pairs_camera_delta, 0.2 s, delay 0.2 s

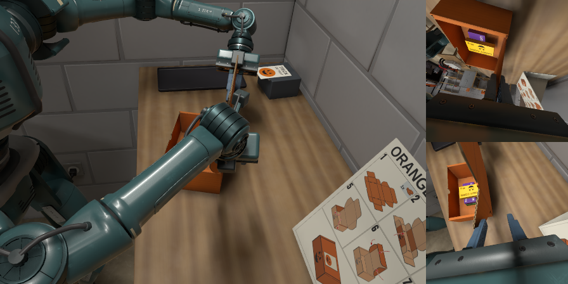R 36 34 712, 9 26 96, 99 5 -11, 44. L 50 -116 897, -17 98 -10, 98 16 -8, 6. Base. Camera 660, 4 -76 -65

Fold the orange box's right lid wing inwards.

R: position x=-16 y=-25 z=+29 rotation rx=+6.4 ry=-2.1 rz=+2.7 grip=+13 | L: position x=+1 y=+0 z=+0 rotation rx=-0.2 ry=-0.8 rz=-0.5 grip=-6 | base forward=+0 left=+0 turn_left=+0.0
